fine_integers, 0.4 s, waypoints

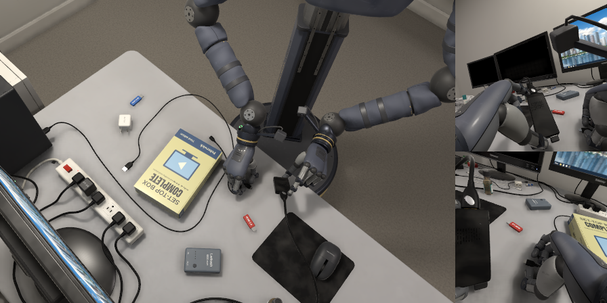R 426 -161 -3, 27 33 -91, 85 -53 6, 11, tips 18 29 106, 17 65 108, 6 44 74, -10 40 66, -21 39 60. L 428 -56 71, 60 -52 -60, -74 -6 -67, 61, tips 15 5 124, 15 -97 125, 7 -45 63, -10 -43 56, -22 -42 51. Base. Camera 880 -230 1028, -48 0 -88, -14 99 7
42562,-16119,-269,-25435,-14337,-6031,1068,1781,2876,10617,1740,6523,10800,624,4364,7447,-991,4041,6646,-2105,3911,5993,42833,-5561,7091,-17558,20556,-13273,6116,1468,511,12444,1465,-9682,12498,661,-4529,6283,-989,-4284,5583,-2199,-4192,5094,0,0,0

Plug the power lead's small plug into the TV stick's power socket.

42553,-16115,-341,-25368,-14237,-5855,181,1759,3373,10642,1825,5630,10811,599,4367,7481,-1000,4071,6599,-2110,3915,5946,42865,-5565,7095,-17546,20549,-13279,4575,1626,-2918,12527,1684,-6518,12503,662,-4537,6285,-996,-4300,5550,-2164,-4198,5108,-1,-1,-1
